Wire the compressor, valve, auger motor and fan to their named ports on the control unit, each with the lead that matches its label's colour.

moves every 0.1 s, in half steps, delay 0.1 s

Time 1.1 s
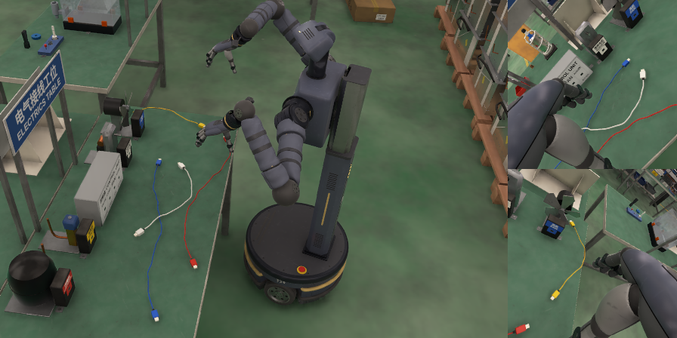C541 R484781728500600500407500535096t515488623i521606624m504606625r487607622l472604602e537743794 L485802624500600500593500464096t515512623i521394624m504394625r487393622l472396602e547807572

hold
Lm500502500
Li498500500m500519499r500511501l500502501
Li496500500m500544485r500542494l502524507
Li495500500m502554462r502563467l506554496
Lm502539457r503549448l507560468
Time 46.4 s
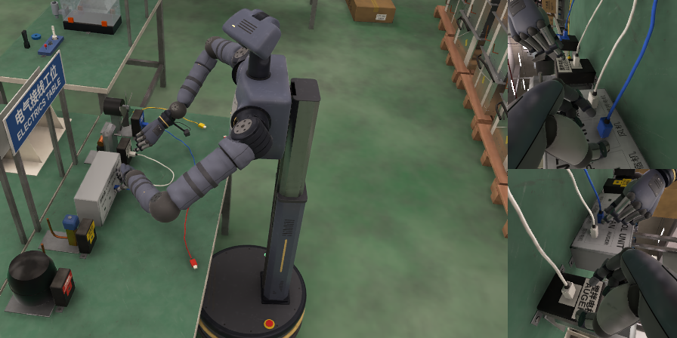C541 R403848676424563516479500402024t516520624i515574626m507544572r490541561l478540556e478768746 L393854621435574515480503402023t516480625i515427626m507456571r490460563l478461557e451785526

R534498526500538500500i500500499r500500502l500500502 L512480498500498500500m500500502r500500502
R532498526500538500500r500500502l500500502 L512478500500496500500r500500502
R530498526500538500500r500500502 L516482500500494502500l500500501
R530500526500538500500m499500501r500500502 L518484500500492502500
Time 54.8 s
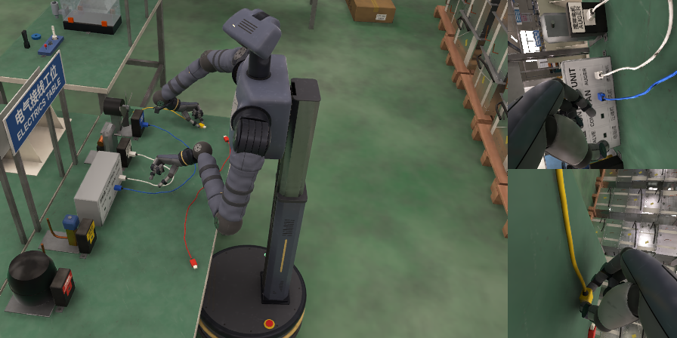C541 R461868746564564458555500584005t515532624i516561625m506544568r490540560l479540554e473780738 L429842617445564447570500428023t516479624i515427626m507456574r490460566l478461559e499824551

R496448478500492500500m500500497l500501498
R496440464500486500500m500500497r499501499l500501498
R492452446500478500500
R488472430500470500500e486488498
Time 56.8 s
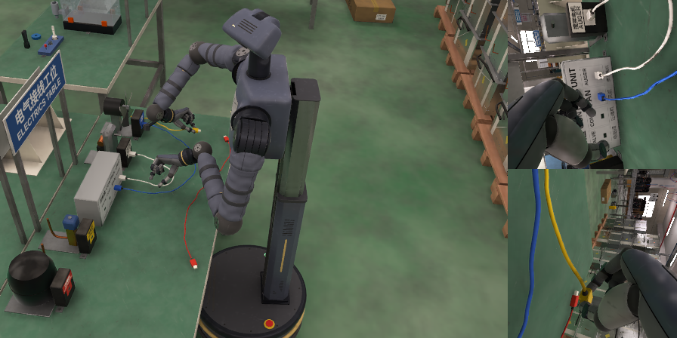C541 R456852714576565492510500599006t515532624i516561625m507545563r490542556l478542551e462770735 L429842617445564447570500428023t516479624i515427626m507456574r490460566l478461559e499824551

hold
hold
hold
hold
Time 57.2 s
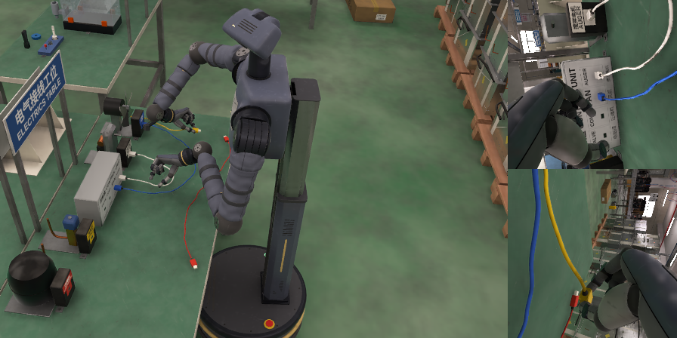C541 R456852714576565492510500599006t515532624i516561625m507545563r490542556l478542551e462770735 L429842617445564447570500428023t516479624i515427626m507456574r490460566l478461559e499824551

hold
hold
hold
hold
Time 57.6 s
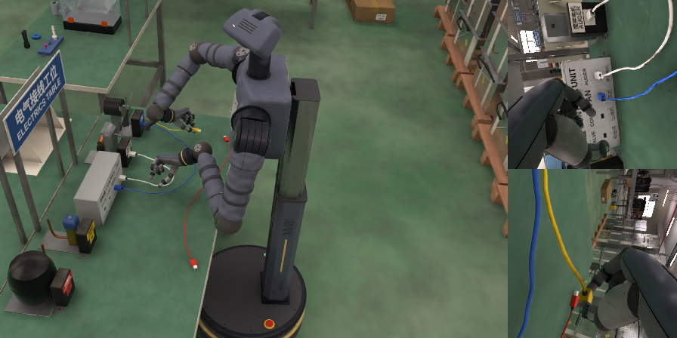C541 R456852714576565492510500599006t515532624i516561625m507545563r490542556l478542551e462770735 L429842617445564447570500428023t516479624i515427626m507456574r490460566l478461559e499824551

hold
B500500497
B501500491
B502500481
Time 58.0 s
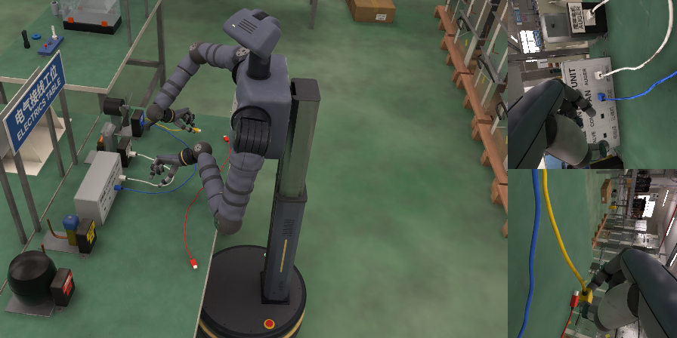C541 R456852714576565492511500599006t515532624i516561625m507545563r490542556l478542551e462770735 L429842617445564447569500428023t516479624i515427626m507456574r490460566l478461559e499824551

B503500471
R502500502 L500500502 B505500461
B506500453
L500500502 B506500445
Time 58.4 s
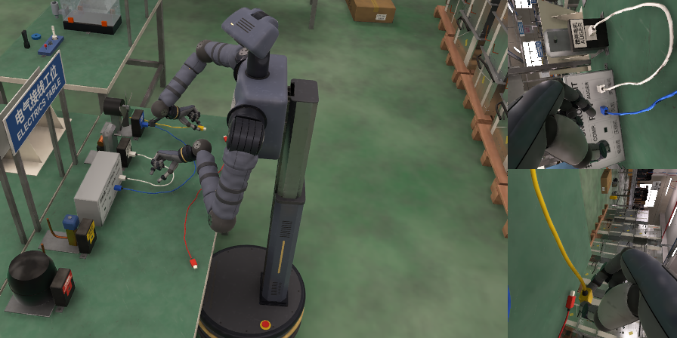C541 R463852720575565486519500598006t515532624i516561625m507545563r490542556l478542551e470770741 L428842625441564452563500423023t516479624i515427626m507456574r490460566l478461559e492824554

B507500438
R502500500 B508499432
B508499428
L500500502 B508499425
